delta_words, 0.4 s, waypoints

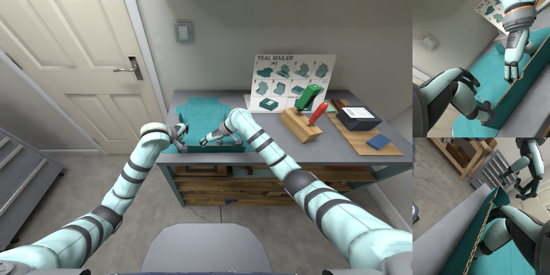R 26 531 370, -1 100 1, -100 -1 2, 68, tips 13 0 104, 18 80 105, 4 80 105. L -89 460 368, 13 98 17, -23 20 -95, 25, tips 14 -14 90, 13 -65 91, 5 -36 63. Base. Head 0 46. Camera 545, 0 78 63, 100 0 0

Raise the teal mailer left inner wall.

R up 7 away 3 tipright 1 open 2t500499500i500500500m502504501 L left 68 up 18 away 22 tipnear 1 cw 26 tipleft 2t499500501m500499500 B500500500 E500500
